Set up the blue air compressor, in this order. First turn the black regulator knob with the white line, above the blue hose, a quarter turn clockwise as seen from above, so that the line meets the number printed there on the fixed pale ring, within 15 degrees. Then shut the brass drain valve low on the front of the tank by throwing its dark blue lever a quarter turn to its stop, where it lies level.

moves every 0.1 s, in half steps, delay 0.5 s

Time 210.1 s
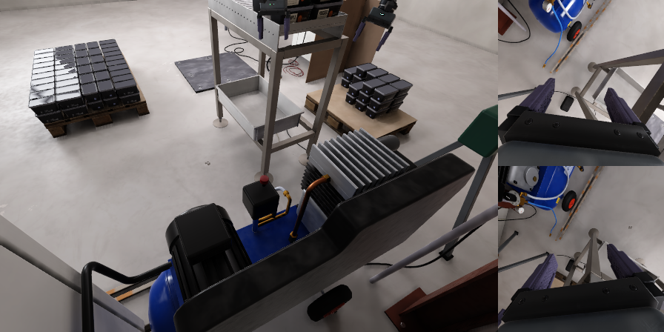C547 R524590507508598484406513532094e459477531 L625599519470593480420486558094e706524574

hold
B501498499
B504494496
B507488492
B511482488
B515476485
B518471481
B521466478
B524461475
B526456472
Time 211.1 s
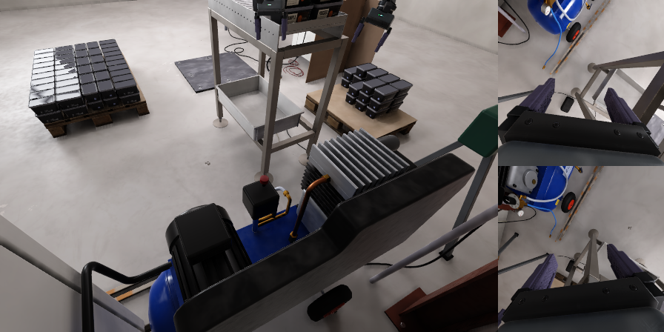C547 R518590504507598484407513534094e454477529 L620599513470593481421486560094e702524567

B528452469
B530448466
B532445464
B534443463
B535441462
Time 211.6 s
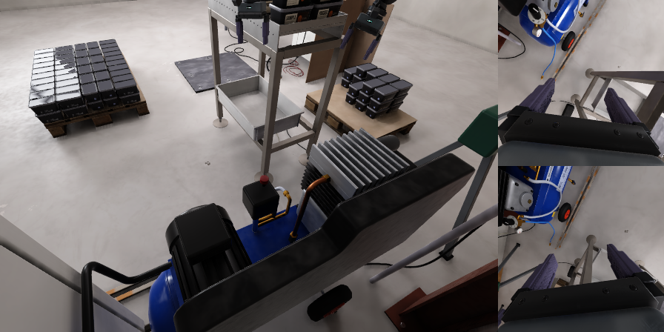C547 R497590491506598483410513542094e435477522 L599599491468593484426486566094e685524537

B535440461
B535439461
B536438461
B536438461
B535440461
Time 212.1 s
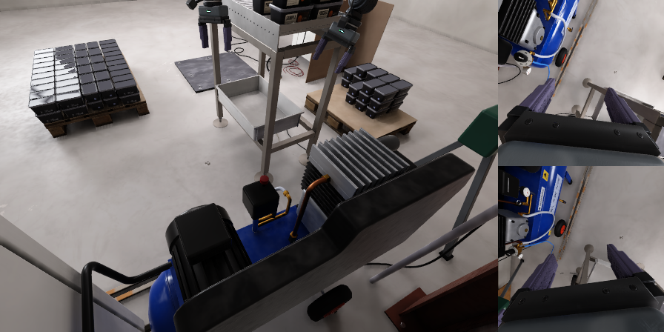C547 R461590475503598482417513554094e404477514 L562599461466593488436486576094e654524495

B534442462
B533444463
B531446465
B528448468
B525452470
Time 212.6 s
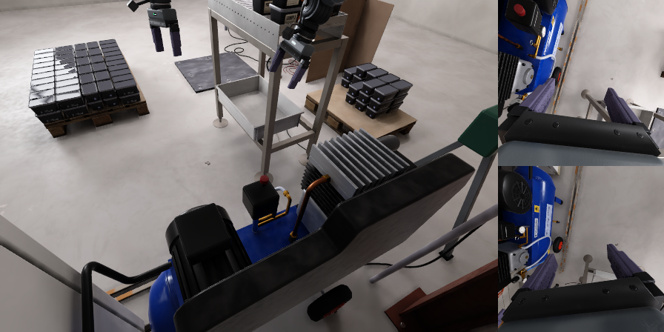C547 R419590463501598482426513566094e369477511 L517598434465593494449486585094e613524454

B524457472
B522462475
B520468479
B517473483
B514478486
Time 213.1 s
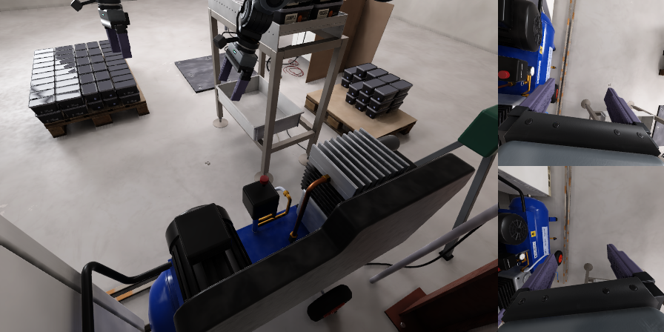C547 R382590459498598482435513575094e339477513 L475599418464593498460486591094e573524425

B510484490
B506490493
hold
hold
hold
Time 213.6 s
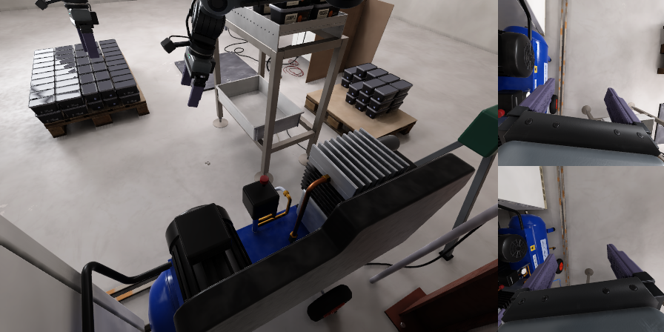C547 R361590459497598482441513580094e321477516 L450599410464593501467486593094e548524409

hold
hold
hold
hold
L520502502500490500464
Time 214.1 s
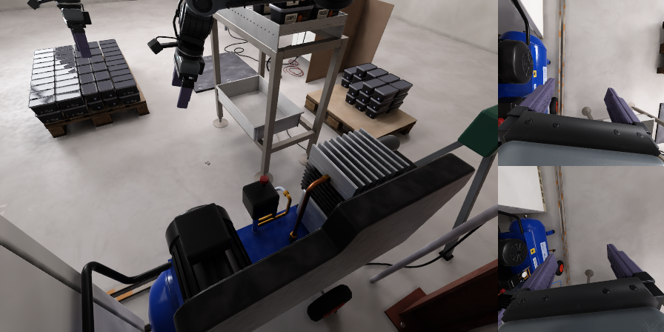C547 R358590459497598482442513581094e319477516 L447599410464593502468486594094e544524407

L545506503498480498500
L577512504496468498500
L597514504496458498500
L607516507496454496500
L609516507496454496500
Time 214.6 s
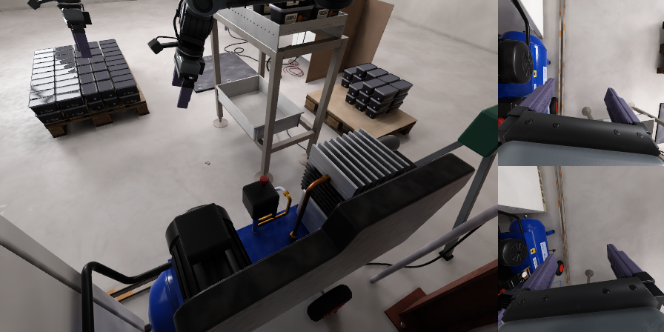C547 R357590459497598482442513581094e319477516 L448599410464593500465486593094e546524408

L607516507496454496500
L609516509496454496500
L609516509496452496500
L609516509496452496500
L609514509496454496500
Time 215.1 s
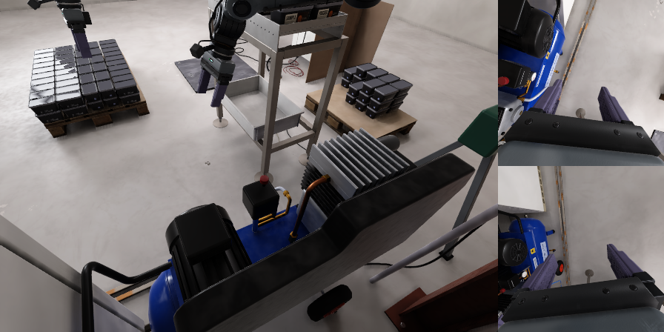C547 R358590459497598482442513581094e319477516 L474602411469594484433491574058e569525419

L609514509496454496500
L609516509496454496500
L610516511494454497500
L612514510494454497500
L612514510496454496500
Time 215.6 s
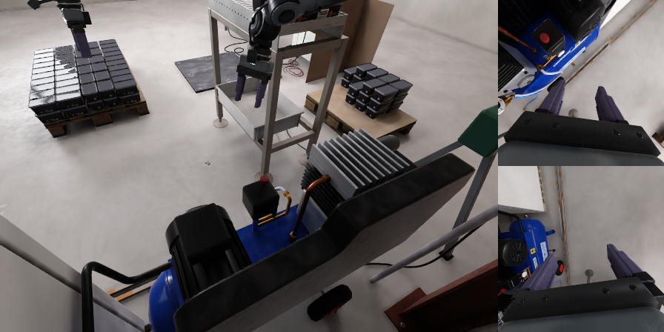C547 R358590459497598482442513581094e319477516 L504606413483594469407496537058e589520438

L612514510496454496500
L610514511496454496500
L610514513496452498500
L610514513494452499500
L610514513494454497500
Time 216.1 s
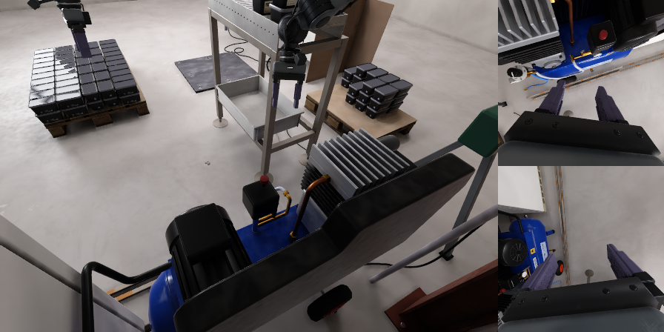C547 R358590459497598482442513581094e319477516 L535610415502592461400500493058e602508457

L610516515496454496500
L610514515496454496500
L606514513496456496500
L584510511498464496500
L557506508498474498500
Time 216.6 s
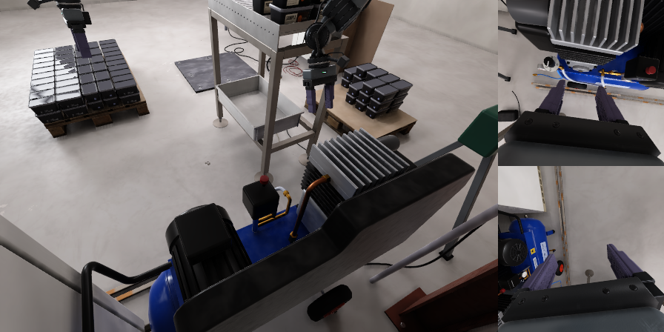C547 R358590459497598482442513581094e319477516 L565614418522590462413500450058e606498467

L528504503
hold
L500500500
hold
L500500500
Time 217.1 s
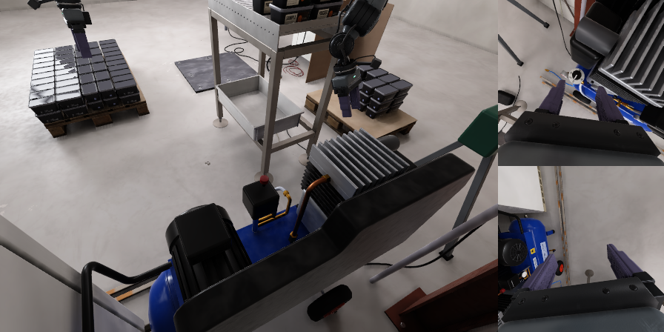C547 R358590459497598482442513581094e319477516 L590618421537588470437500423058e607494470

R500506500e500506500 L500506500e500512504
R500518500e500518500 L500518500e500524504
R500530500e500530500 L500530500500498500500e500534502
R500540500e500540500 L500540502e500542500
R500550500e498550500 L500550500e500548496
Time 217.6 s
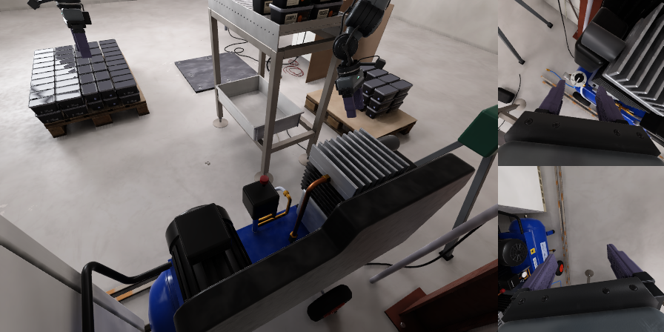C547 R358590459497598482442513581094e319477516 L591618421537588470437500422058e607494470

R500552500e498552498 L500552500e499550494
R500548500e498548498 L500548500e500546496
R500540500e500540500 L500540500e500540500
R500538500e500538500 L500538500e500538500
R500536500e500536500 L500538502e500538500
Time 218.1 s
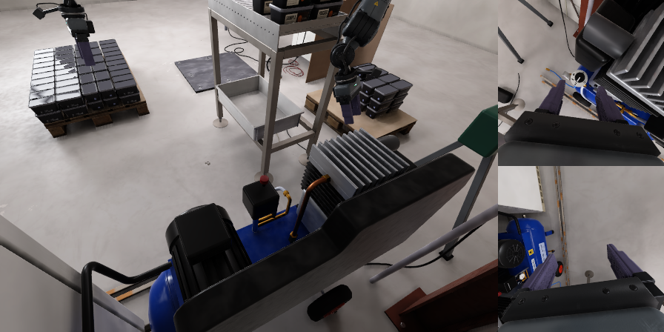C547 R358600459497598482442513581094e319487516 L591627422537588471438500421058e607504470

R500538500e500536500 L500538498e500538500
R500540500e500538500 L500538498e500540500
R500540500e500540500 L500538500e500540500
R500538500e500540500 L500540502e500540500
R500538500e500538500 L500540500e500540500
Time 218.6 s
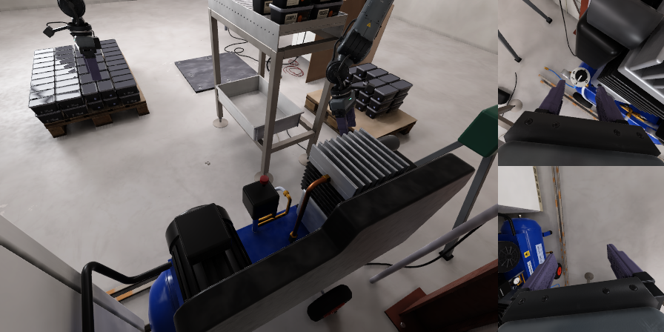C547 R357611459497598482442513581094e318499516 L591639422537588471438500421058e607515470

R500538500e500538500 L500538500e500538500
R500538500e500538500 L500536500e500538500
R500534500e502534502 L500532500e500536504
R500524500e502524504 L500524500e501530508
R500510500
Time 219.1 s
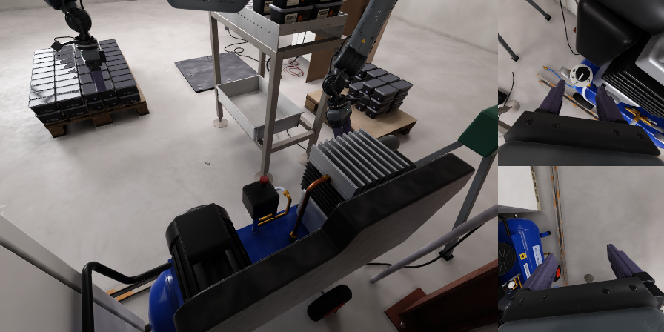C547 R357622459497598482442513581094e319509516 L591650421537588471438500421058e607527470

L500502500
hold
hold
hold
L509514491
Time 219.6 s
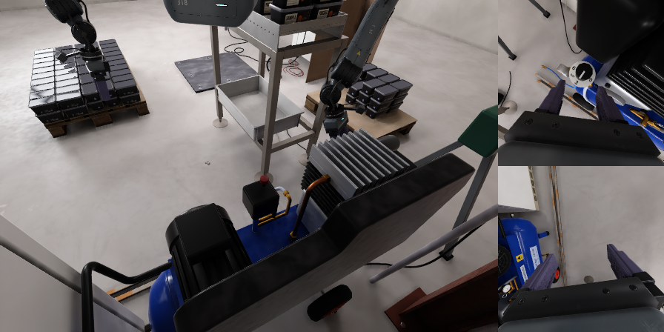C547 R358630459497598482443513581094e319517516 L591657422537588471438500421058e607534471

L518528482
L525542473500502500500
L529550471
L528550475
L520544482500500500460
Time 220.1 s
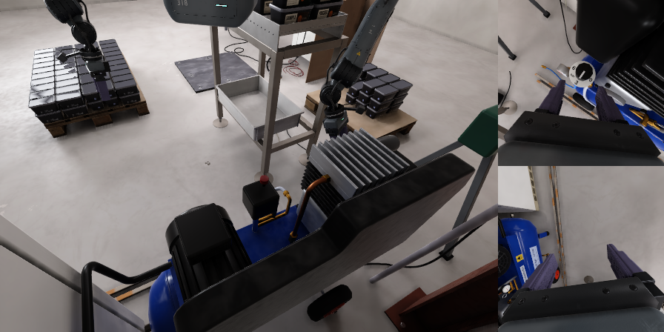C547 R357630459497598482442513581094e319517516 L592658421537588471438500421058e607535470

L513532489500500500460
L509522493500500500460
L506512497500500500460
L504506498500500500490
L504506500500500500490
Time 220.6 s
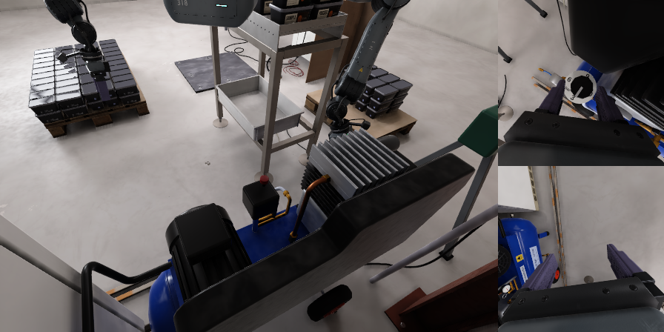C547 R357630459497598482442513581094e319517516 L599671414537588470438500422058e605543464

L504506500500500500490
hold
hold
hold
hold
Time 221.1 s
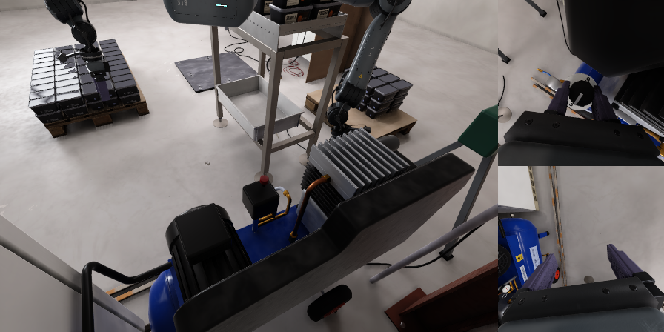C547 R357630459497598482442513581094e319517516 L600673413537588471437500422042e604545462

hold
L504506498500506500500
L502504498500516500500
L502506498500526500500
L502506498500534500500
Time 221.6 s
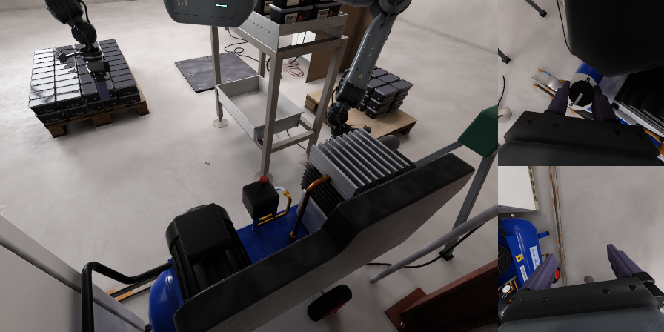C547 R357630459497598482442513581094e319517516 L600673413537588471437500422042e604545462

L502506498500538500500
L502506498500538500500
L500506498500538500500
L500504498500538500500
L500504498500538500500
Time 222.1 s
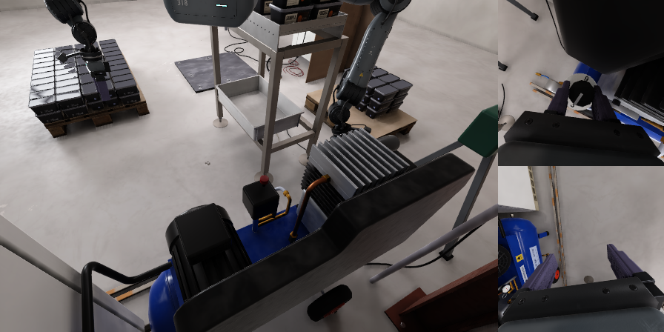C547 R358630459497598482442513581094e319517516 L600673413531588464424500434042e605543465

L500504498500538500500
L500504498500538500500
L500504498500538500500
L500504498500538500500
L498504498500538500500
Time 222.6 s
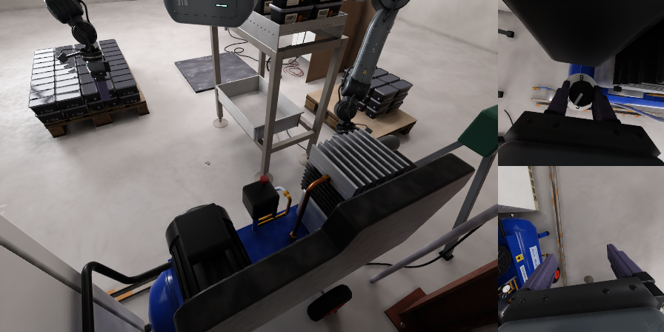C547 R358630459497598482442513581094e319517516 L599673413517588455406500465042e606541467

L498504498502538500500
L498504498502538500500
L498504498500538500500
L498504498500540500500
L498504498500540500500
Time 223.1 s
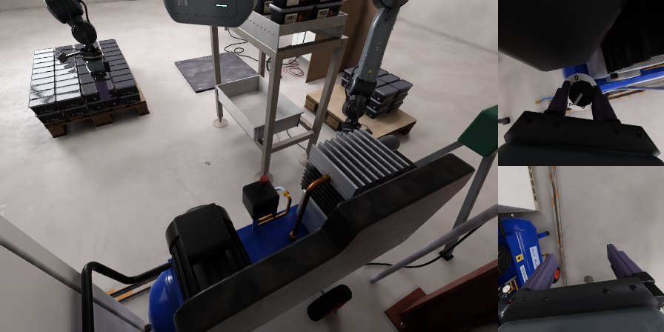C547 R358630459497598482442513581094e319517516 L599673413500588452400500501042e606540468

L498504498500538500500
L498504498500536500500
L498504498500536500500
R500500500 L498504498500530500500
L498504498500520500500
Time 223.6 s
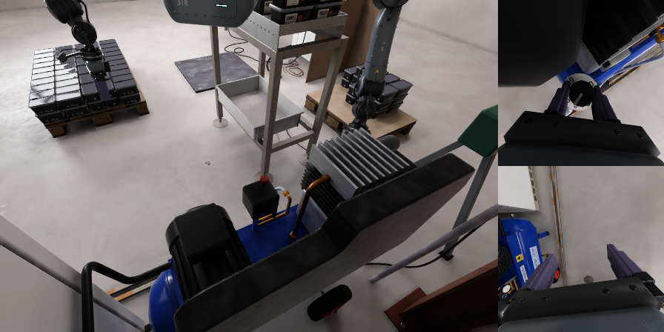C547 R358630459497598482442513581094e319517516 L598673413483588456407500537042e606540468

L498504498500510500500
hold
hold
L500504498500500500516
hold
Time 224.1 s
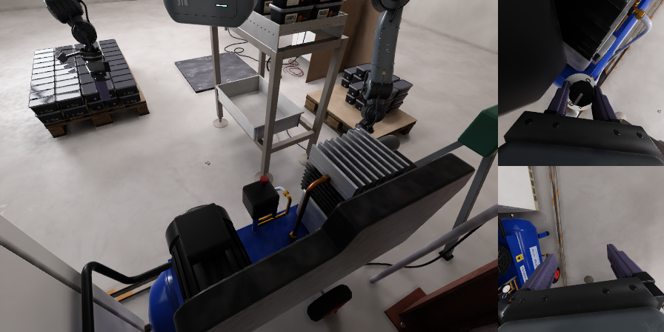C547 R358630459497598482442513581094e319517516 L598673413471588462421500562042e606541467

hold
hold
hold
hold
L500490500500494500500
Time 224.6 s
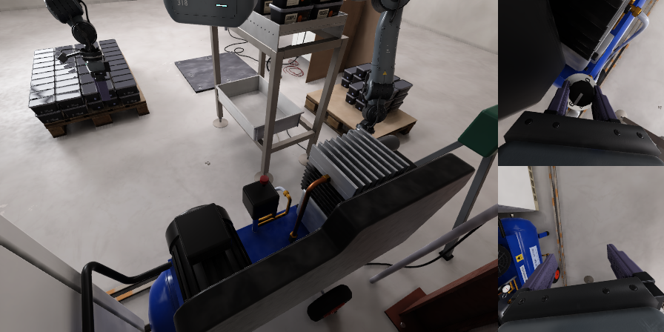C547 R358630459497598482442513581094e319517516 L598673413470588463422500563048e606542467

L500476500500482500500
L502458500502464498500
L500440500502446500500
L490440505500438504500e507448548
L475460515499436508500e502468534
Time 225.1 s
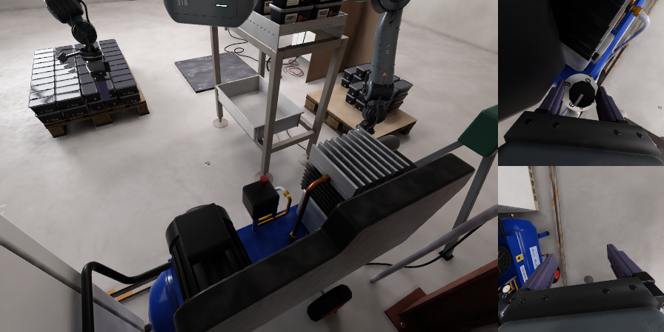C547 R358630459497598482442513581094e319517516 L598673413471588462421500561058e606541467

L462482522499436514500e500486516
L455496531502436516500e501494510
L451500529500436516500
L449502531500436518500
L449506533502436518500
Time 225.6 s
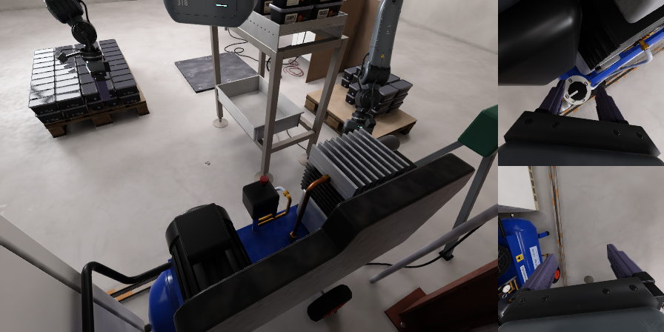C547 R358630459497598482442513581094e319517516 L596660414490588453401497517058e607529476

L451504529500436516500
L452506525500438516500
L452508521502438518500
L447512516500436518460
L439518508498438520460
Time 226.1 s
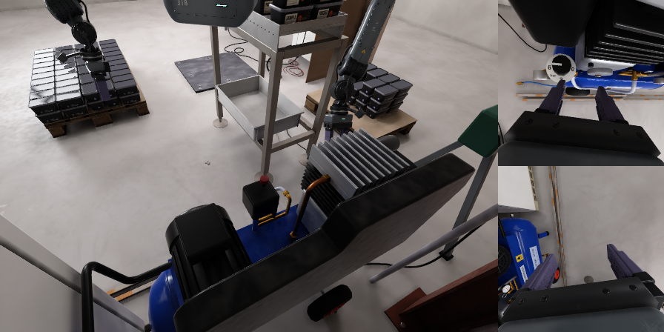C547 R358630459497598482442513581094e319517516 L583660423505588453412482457058e607530477

L430526499499440526460
L422534486495442531500
L417540477493442531460
L414544469495442531462
L414546463495442533500e463566436
